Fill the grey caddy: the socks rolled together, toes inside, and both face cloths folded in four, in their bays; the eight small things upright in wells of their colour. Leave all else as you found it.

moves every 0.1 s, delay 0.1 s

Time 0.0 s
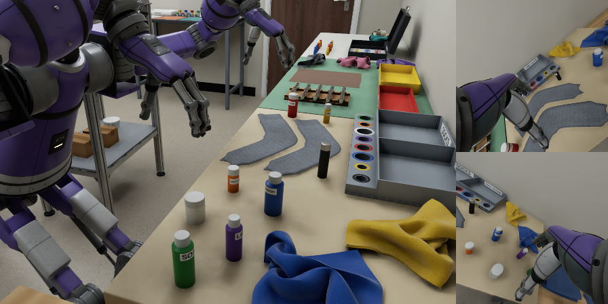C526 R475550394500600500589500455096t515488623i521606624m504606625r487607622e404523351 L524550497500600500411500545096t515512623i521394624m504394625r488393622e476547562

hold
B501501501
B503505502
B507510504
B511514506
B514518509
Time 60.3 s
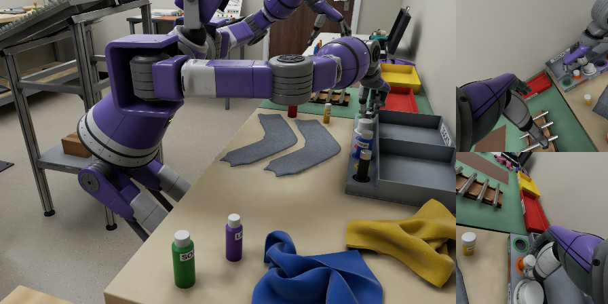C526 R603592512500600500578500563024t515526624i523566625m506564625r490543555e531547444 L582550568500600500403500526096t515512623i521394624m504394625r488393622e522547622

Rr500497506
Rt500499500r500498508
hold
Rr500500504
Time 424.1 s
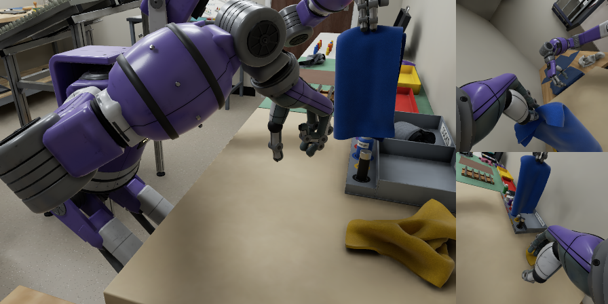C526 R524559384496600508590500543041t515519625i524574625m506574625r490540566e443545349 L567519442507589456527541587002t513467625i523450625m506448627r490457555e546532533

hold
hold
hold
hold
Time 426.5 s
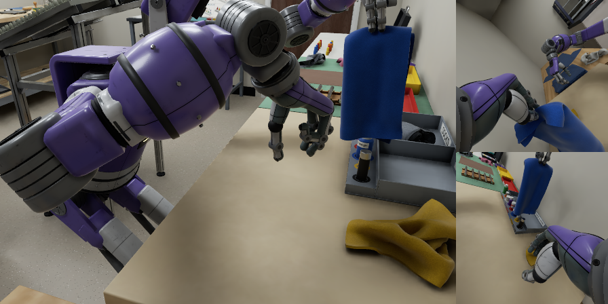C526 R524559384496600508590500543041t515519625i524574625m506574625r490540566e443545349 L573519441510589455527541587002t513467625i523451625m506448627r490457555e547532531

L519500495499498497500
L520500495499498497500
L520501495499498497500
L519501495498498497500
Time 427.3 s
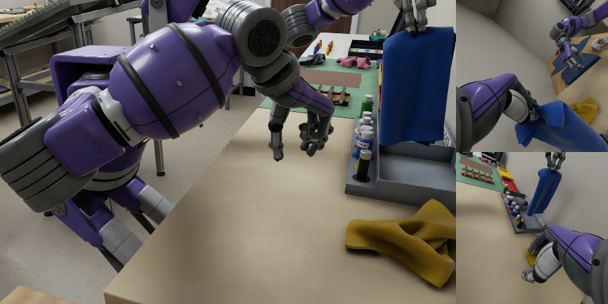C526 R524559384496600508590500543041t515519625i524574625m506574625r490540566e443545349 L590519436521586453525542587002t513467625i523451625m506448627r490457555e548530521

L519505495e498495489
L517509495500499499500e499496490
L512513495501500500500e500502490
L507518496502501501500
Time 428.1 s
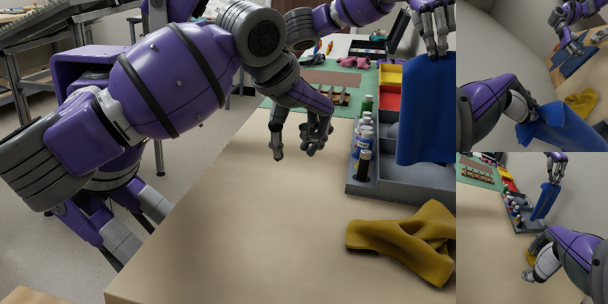C526 R524559384496600508590500543041t515519625i524574625m506574625r490540566e443545349 L599531433519588456526539588002t513467625i523451625m506448627r490457555e548532513

L501519498504502503500
L501517497503502503500
L501515498502501502500
L501512498502501501500
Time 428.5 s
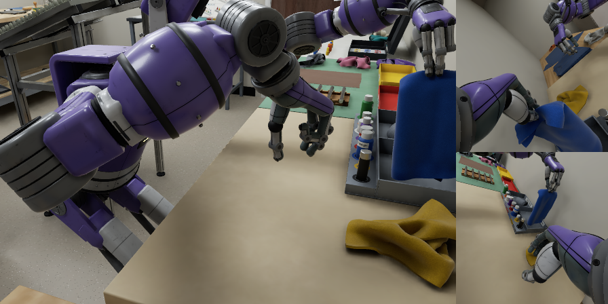C526 R524559384496600508590500543041t515519625i524574625m506574625r490540566e443545349 L599539432514591460527535590002t513467625i523451625m506448627r490457555e548534510

L501508499
L500505499501500501500
Lt505467486
hold
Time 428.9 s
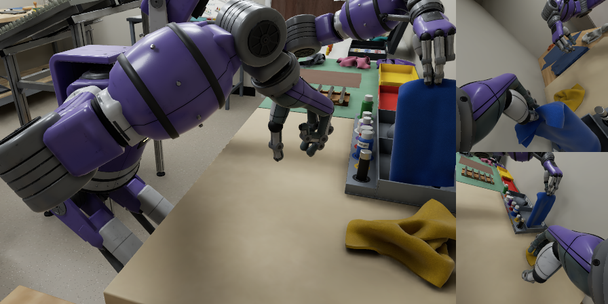C526 R524559384496600508590500543041t515519625i524574625m506574625r490540566e443545349 L599543431512592462527534590002t513467625i523451625m506448626r490457555e548535508

hold
hold
hold
hold
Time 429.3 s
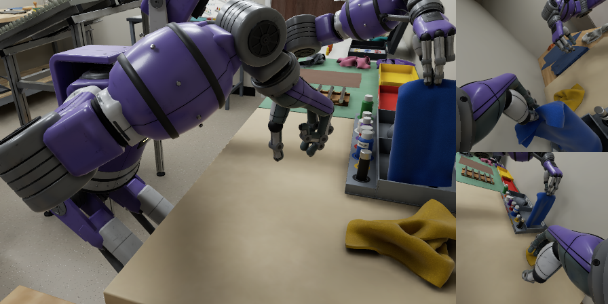C526 R524559384496600508590500543041t515519625i524574625m506574625r490540566e443545349 L599543431512592462527534590002t513467625i523451625m506448626r490457555e548535508

hold
hold
hold
hold
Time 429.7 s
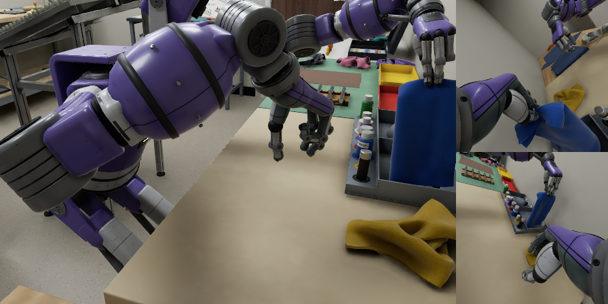C526 R524559384496600508590500543041t515519625i524574625m506574625r490540566e443545349 L599543431512592462527534590002t513467625i523451625m506448626r490457555e548535508

hold
hold
hold
hold
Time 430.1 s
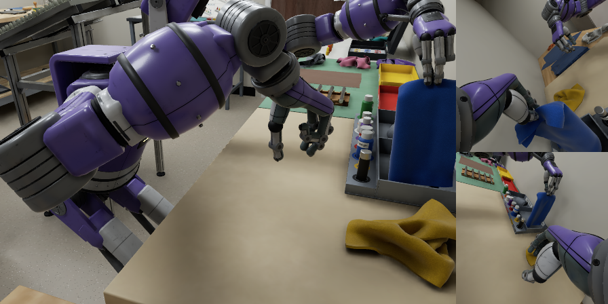C526 R524559384496600508590500543041t515519625i524574625m506574625r490540566e443545349 L599543431512592462527534590002t513467625i523451625m506448626r490457555e548535508

hold
hold
hold
L500501501500501500500
L501503502
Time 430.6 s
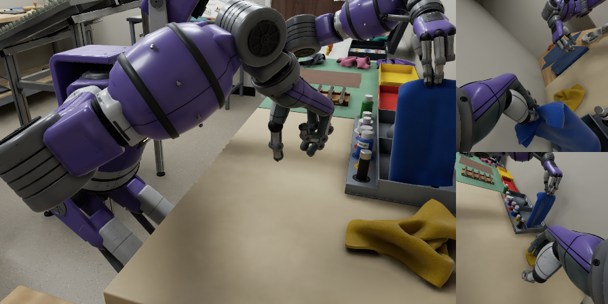C526 R524559384496600508590500543041t515519625i524574625m506574625r490540566e443545349 L599543431512592462527534590002t513467625i523451625m506448626r490457555e548535508

L502506502500501500500
L503508503501501500500
L503509505501502501500
L503510507501502501500
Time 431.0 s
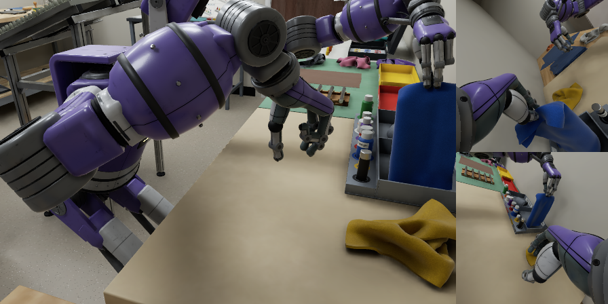C526 R525559384496600508590500543041t515519625i524574625m506574625r490540566e443545349 L600545433511592462528533590002t513467625i523451625m506449626r490457555e548536508

L504510509502501500500
L505509511502500500500
L505507512
L506507512502500500500
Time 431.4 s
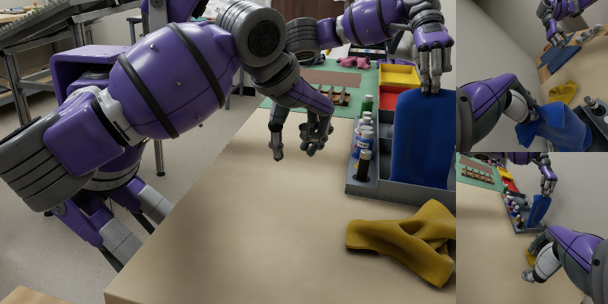C526 R524559384496600508590500543041t515519625i524574625m506574625r490540566e443545349 L602549436510593464529532590002t514467625i523451625m506449626r490457555e549537508

L505507512
L504507511501501500500
L505508511502501501500
L505509511
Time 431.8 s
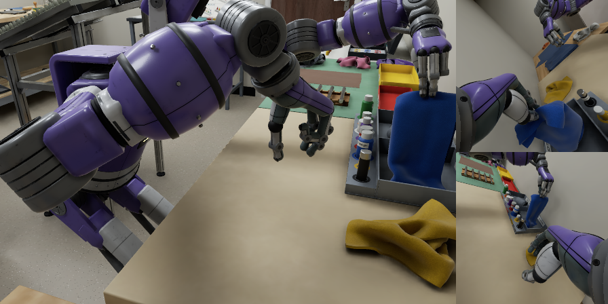C526 R524559384496600508590500543041t515519625i524574625m506574625r490540566e443545349 L604552442510593466530530591002t514467625i523451625m506449626r490457555e549538510

L504510510501500500500
L504511510501500499500
L504512509502500500500
L503511508502500500500
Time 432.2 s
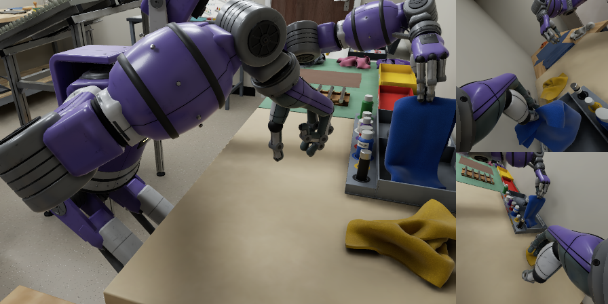C526 R524559384496600508590500543041t515519625i524574625m506574625r490540566e443545349 L606557446510594468530528591002t514467625i523451625m506449626r490457555e549540511

L503511508
L504511509501500500500
L504512510502500500500
L504511509
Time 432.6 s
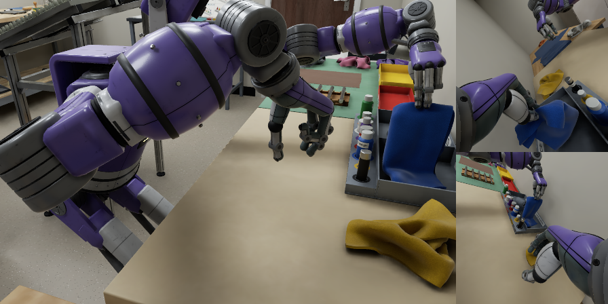C526 R524559384496600508590500543041t515519625i524574625m506574625r490540566e443545349 L608562450509595470530526592002t514467625i523451625m506449626r490457555e550542513

L504511509501500500500
L503511509501500500500
L503512509502500500500
L504511509
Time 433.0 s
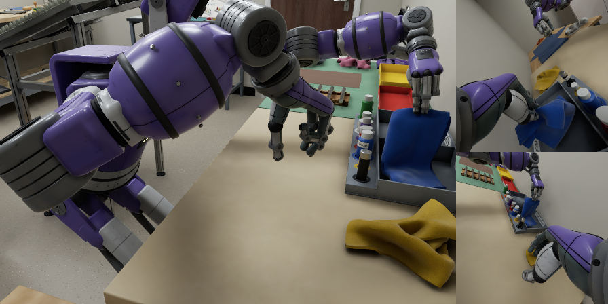C526 R524559384496600508590500543041t515519625i524574625m506574625r490540566e443545349 L609567454510595471530525592002t514467625i523451625m506449626r490457555e550544514

L504511509501500499500
L503511508502500499500
L503512509502500500500
L504512508502500500500
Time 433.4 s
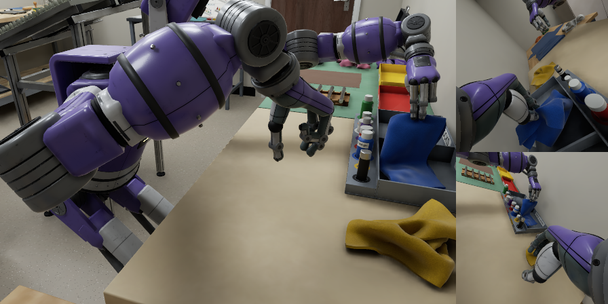C526 R524559384496600508590500543041t515519625i524574625m506574625r490540566e443545349 L611572458510596474530522593002t514467625i523451625m506449626r490457555e550546516

L504512507502500499500
L503512507503500499500
L503512507503500499500
L502511505503500499500
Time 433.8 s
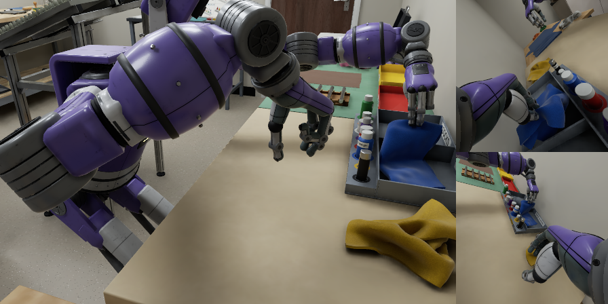C526 R524559384496600508590500543041t515519625i524574625m506574625r490540566e443545349 L613578462511597477530518594002t514467625i523451625m506449626r490457555e550548516

L502509504503500499500
L502507504
L501505502501500500500
L500504502501500500500
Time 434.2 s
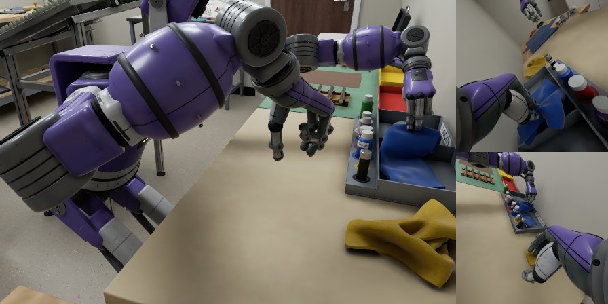C526 R524559384496600508590500543041t515519625i524574625m506574625r490540566e443545349 L614581464512597480531515594002t514467625i523451625m506449626r490457555e550548516

L500502501
hold
hold
hold
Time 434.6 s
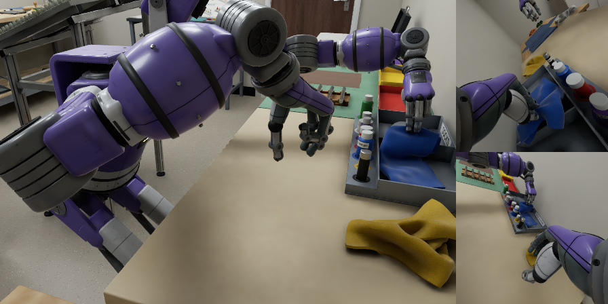C526 R524559384496600508590500543041t515519625i524574625m506574625r490540566e443545349 L614583465512597481531514594002t514467625i523451625m506449626r490457555e550549516

hold
L500500498501500500500
L499500496502499500500e499498504
L498501495502498500500e499500509
L497502494503497500500
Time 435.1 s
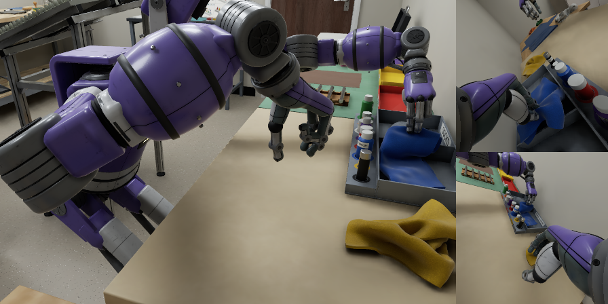C526 R524559384496600508590500543041t515519625i524574625m506574625r490540566e443546349 L613583464513598483529512595002t514467625i523451625m506449626r490457555e550548516

L496502491504496500500
L495503489505496500500
L495503487505496500500
L495504486505495500500
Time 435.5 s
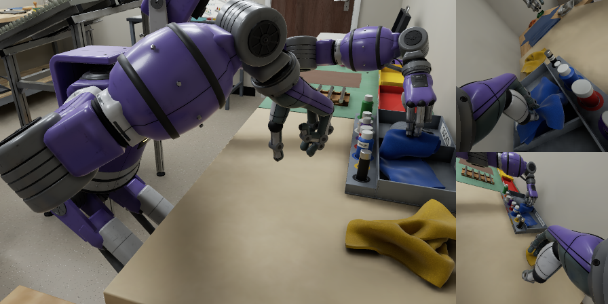C526 R524559384496600508590500543041t515519625i524574625m506574625r490540566e443546349 L611584459513599491523505597002t513468625i523452625m506449626r490457555e550549518

L495505487505495501500
L496506488505496501500
L497506488506496501500
L498506488506496501500
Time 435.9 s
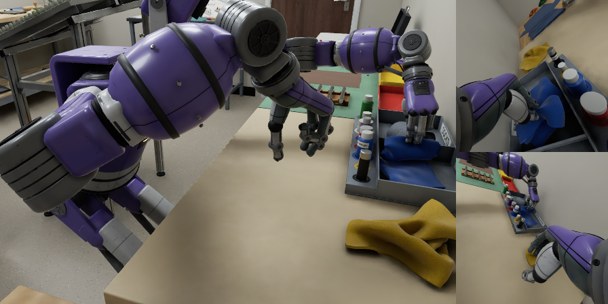C526 R524559384496600508590500543041t515519625i524574625m506574625r490540566e443546349 L610586454512599499517499599002t513468625i523452625m506449626r490457555e550549516

L498507487506497501500
L498507488506497501500
L498507489506497501500
L498508489506497501500
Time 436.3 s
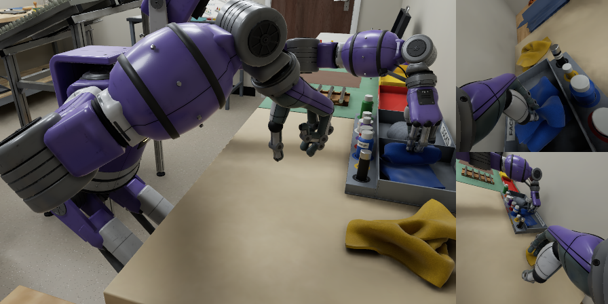C526 R524559384496600508590500543041t515519625i524574625m506574625r490540566e443546349 L609589449510599509512490599002t513468625i523452625m506450626r490457555e550548509

L498508489506498501500
L498507490505498501500
L498506492504498501500
L499505494503499500500
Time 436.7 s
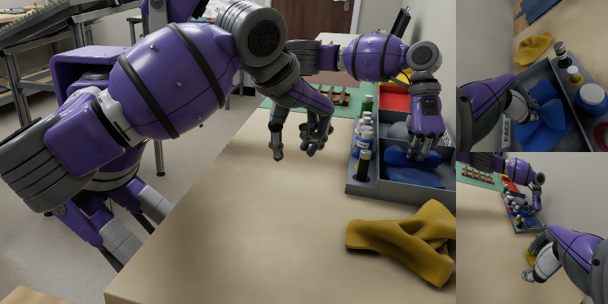C526 R524559384496600508590500543041t515519625i524574625m506574625r490540566e443546349 L608593445508598517509482598002t513468625i523452625m506450626r490457555e548547500

L499503495503500500500
L500502497
hold
hold
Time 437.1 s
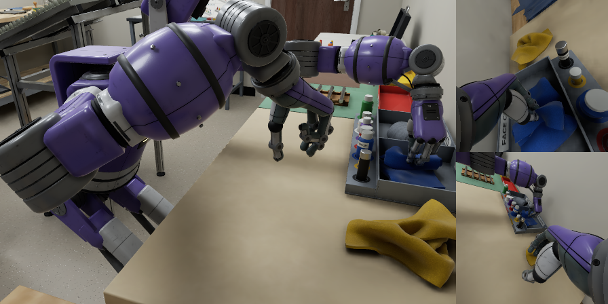C526 R524559384496600508590500543041t515519625i524574625m506574625r490540566e443546349 L607594444507598520509479597002t513468625i523452625m506450626r490457555e546547493

hold
L500501498500500499500
L499501496500500497500
L499502496500500497500
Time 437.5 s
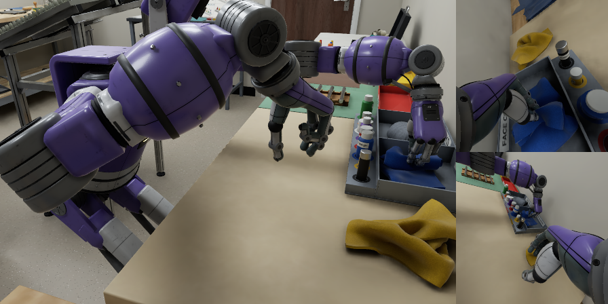C526 R524559384496600508590500543041t515519625i524574625m506574625r490540566e443546349 L607594443509598520508479597002t513468625i523452625m506450626r490457555e546547493

L499502497499500497500
hold
hold
hold
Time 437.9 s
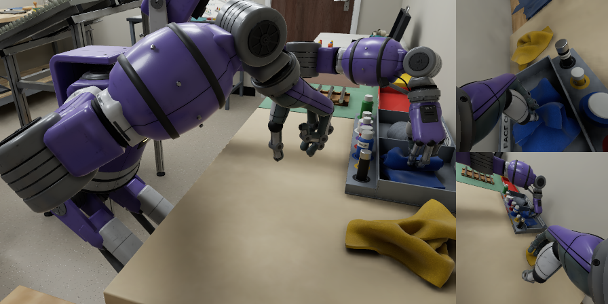C526 R524559384496600508590500543041t515519625i524574625m506574625r490540566e443546349 L607594442512597520507479598002t512468625i523452625m506450626r490457555e548548499

Lt505471489i497510496m499511494r500500501
Lt503491496i501492501m501493499r500502505
Lt503515499i502471502m501475500r500503507
Lt503524499i501467501m501471500r500501505
Lt501527500i500473498m500476500r500501506
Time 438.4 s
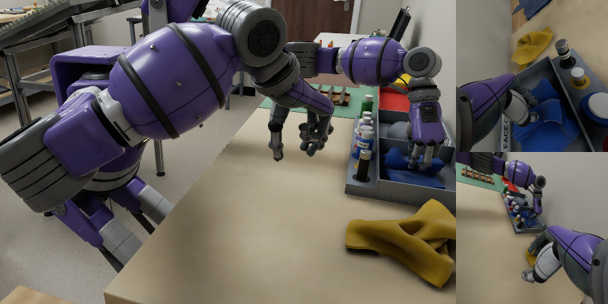C526 R524559384496600508590500543041t515519625i524574625m506574625r490540566e443546349 L607595442512597520508479598035t515479624i524429628m506428626r490459562e548548499

Lt500514500i500485498m500486500
Lt500504500i500494499m500494500
hold
Lt500499500
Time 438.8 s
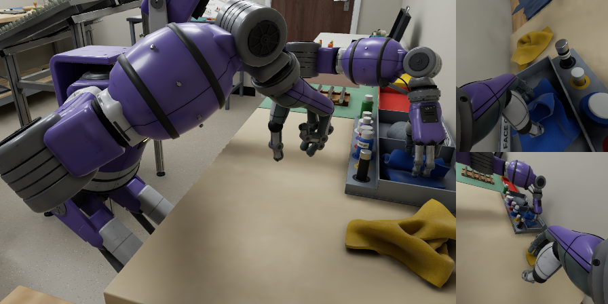C526 R524559384496600508590500543041t515519625i524574625m506574625r490540566e443546349 L607595442512597520508479598063t515493624i524414626m506415626r490460566e548548499

hold
hold
hold
hold
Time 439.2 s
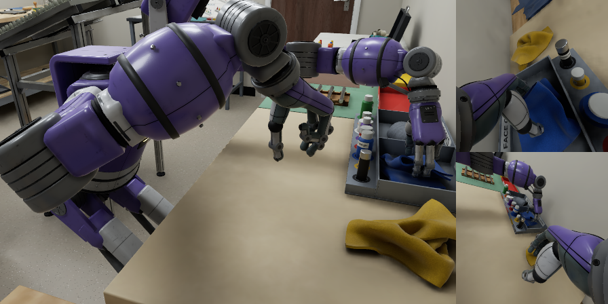C526 R524559384496600508590500543041t515519625i524574625m506574625r490540566e443546349 L607595442512597520508479598062t515492624i524414626m506414626r490460566e548548499

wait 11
L499499498499500500500
L499498496498500499500
L499498493496501499500
L498496491494501499500
